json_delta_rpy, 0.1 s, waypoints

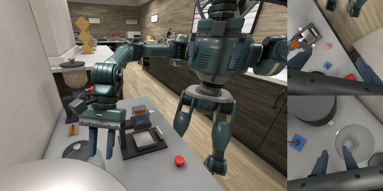R 697 -253 170, 40 12 -91, 30 -96 1, 36. L 394 -37 376, 0 0 -100, 0 100 0, 110. Base. Camera 864 -44 461, -80 -40 -44, -44 90 1

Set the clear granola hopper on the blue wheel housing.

{"right": {"position": {"x": 13.0, "y": 6.4, "z": -37.2}, "rotation": {"roll": 0.0, "pitch": 0.1, "yaw": 0.0}}, "left": {"position": {"x": 0.3, "y": 0.2, "z": -0.5}}, "base": {"forward": 0.0, "left": -0.1, "turn_left": 0.0}}
